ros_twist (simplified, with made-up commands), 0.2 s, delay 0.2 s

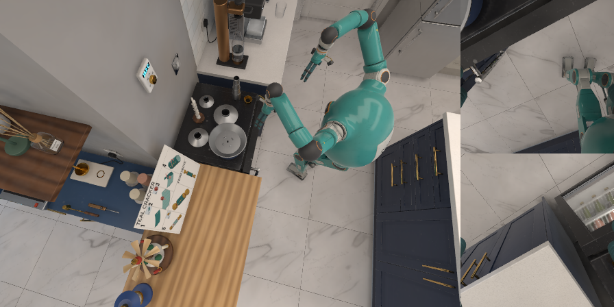R 372 6 1153, 0 0 -100, 0 100 0, 126, tips 0 -75 146, 12 74 147, -12 74 147. L 374 398 1128, 1 0 -100, 1 -100 0, 126, tips 0 74 146, 12 -73 147, -12 -73 147. Base. Camera 114 916 2135, 24 -22 -95, -72 -69 -3

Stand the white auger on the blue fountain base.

right_twist: {linear: {x: 0.000, y: 0.000, z: 0.000}, angular: {x: 0.00, y: 0.00, z: 0.00}}
right_gripper: {position: 0.126}
right_thumb: {thumb_x: 0.000, thumb_y: 0.000, thumb_z: 0.000}
right_index: {index_x: 0.000, index_y: 0.000, index_z: 0.000}
right_middle: {middle_x: 0.000, middle_y: 0.000, middle_z: 0.000}
left_twist: {linear: {x: 0.152, y: 0.069, z: 0.002}, angular: {x: 0.15, y: -0.57, z: 0.19}}
left_gripper: {position: 0.098}
left_thumb: {thumb_x: 0.000, thumb_y: -0.024, thumb_z: 0.002}
left_index: {index_x: 0.000, index_y: 0.046, index_z: 0.002}
left_middle: {middle_x: 0.000, middle_y: 0.046, middle_z: 0.002}
cmd_vel: {linear: {x: 0.000, y: 0.000}, angular: {z: 0.00}}
